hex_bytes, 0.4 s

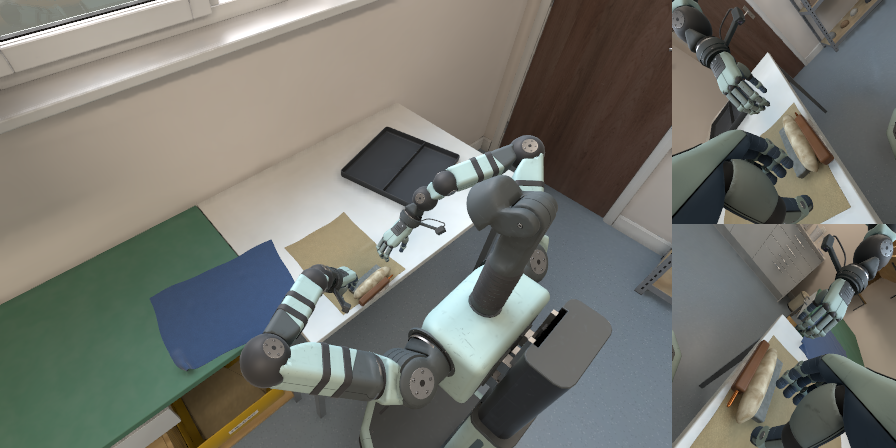R 169 992 737, -1 100 1, -85 0 -53, 44, tips 12 10 105, 18 68 105, 3 67 106, -11 68 102. L 22 996 604, 0 100 0, -62 0 -79, 32, tips 13 -17 104, 17 -62 105, 3 -62 105, -11 -62 102. Base. Camera 1875, -1 76 65, 100 1 0

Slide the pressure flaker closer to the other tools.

8038027FE8008008007258008008008008008008008008008008008007FF7FF7FF8008008009AD80080080080080080080080080080080080084388474C
